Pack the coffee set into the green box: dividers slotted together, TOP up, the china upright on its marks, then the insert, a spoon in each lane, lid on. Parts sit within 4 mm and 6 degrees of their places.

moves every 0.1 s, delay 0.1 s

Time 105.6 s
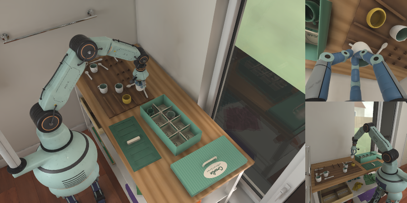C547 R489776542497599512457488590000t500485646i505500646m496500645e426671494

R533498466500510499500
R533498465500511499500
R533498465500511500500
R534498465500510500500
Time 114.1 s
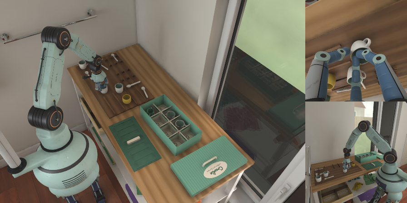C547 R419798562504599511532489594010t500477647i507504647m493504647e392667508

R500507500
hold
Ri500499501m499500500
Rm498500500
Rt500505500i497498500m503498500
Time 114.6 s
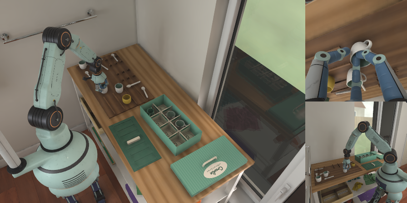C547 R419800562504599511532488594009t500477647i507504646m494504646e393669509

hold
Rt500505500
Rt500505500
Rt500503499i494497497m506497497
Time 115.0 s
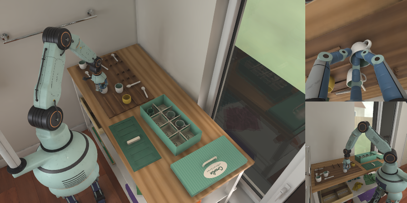C547 R419800562504599511532488594005t500482647i507504648m494504648e393669509

Rt500510495i485491490m515491490
Rt500517490i477486482m522487482
Rt500518490i475486480m524486480
R500499500i475488481m524488481
R500493500t500517491
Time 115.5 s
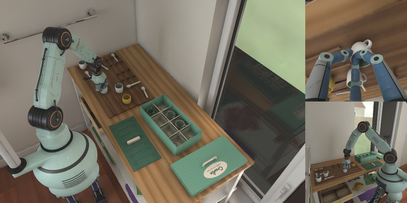C547 R419800562504599511532489594001t500484646i505500646m496500646e393669509

R500484500
R500477500
R500476500
R500485500
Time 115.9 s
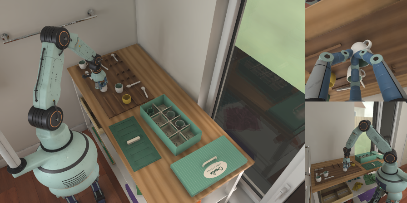C547 R419794562504599511532489594001t500485646i505499646m496499646e392666506

hold
hold
R500500500
hold
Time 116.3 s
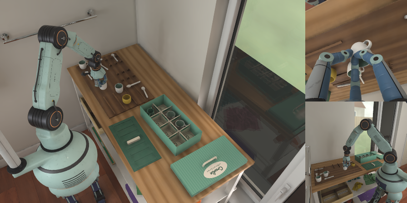C547 R419791562504599511532489594001t500485646i505499646m496499646e391664504

R506498496500506500500
R518495488500516500500
R529492481500525500500
R536491475500532500500
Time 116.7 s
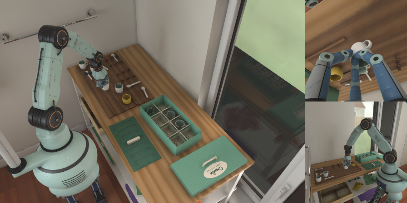C547 R425789559505599510547489588001t500485646i505499646m496499646e392663503

R539490473500535500500
R540489473500536499500
R541489472500537499500
R540490472500537499500
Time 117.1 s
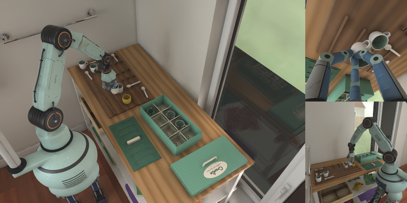C547 R442785547510599507585488551001t500485646i505499646m496499646e398660497

R541490473500537499500
R541489473500537499500
R541489473500536499500
R541489472500537499500
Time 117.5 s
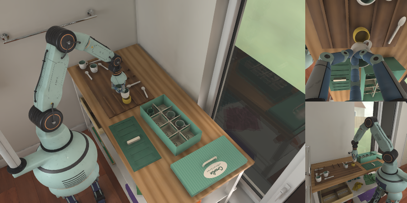C547 R460780534512599501599488498001t500485646i505499646m496499646e405658492

R541489473500537499500
R540490474500536499500
R540491474499536499500
R542490473499536499500
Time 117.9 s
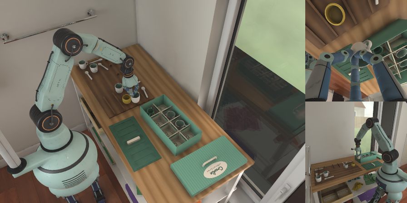C547 R478776522511599495583488446001t500485646i505499646m495499646e413659488

R542490472500536499500
R541489473500536499500
R540490473499536499500
R541491473499536499500
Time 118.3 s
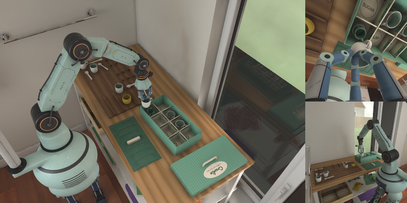C547 R496771509507599490542488410001t500485646i505499646m495499646e423663484

R541497473499536499500
R538509475499533499500
R530521480500526499500
R517531488500516499500
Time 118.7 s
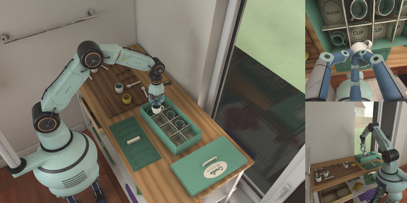C547 R512772498501599487492487401001t500485646i505499646m495499646e436671480

R507529495500507499500
R501517499
R500507501
hold
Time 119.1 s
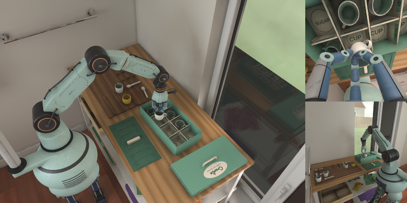C547 R516782496501599487482488402001t500485646i505499646m495499646e443678480

R500501500
hold
hold
R499510498503500500500
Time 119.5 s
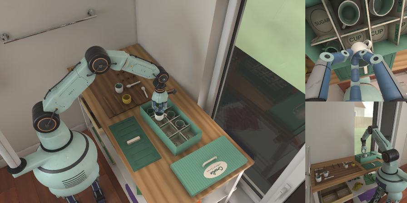C547 R516783496501599487482488402001t500485646i505499646m495499646e443678480

R499520497506500499500
R500527497
R500529499
R500525501
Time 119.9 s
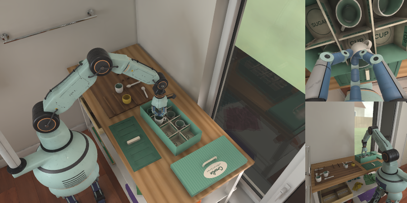C547 R516792495502600492482493402001t500485646i505499646m495499646e445680479

R500519500
R500515499
R500511500
R500506501
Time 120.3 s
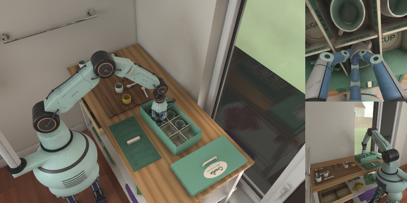C547 R516800495502600492482493402001t500485646i505499646m495499646e448685480

R499502500
hold
hold
Rt500499498i493500496m507500496
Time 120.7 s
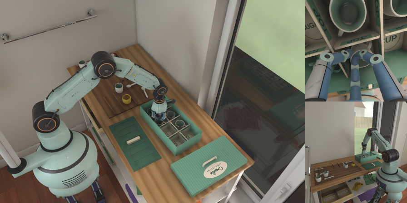C547 R515801495502600492482493402001t500485646i505499646m495499646e449685481

Rt500492499i502505501m498505501
Rt500494498
Rt500492499
Rt500497501
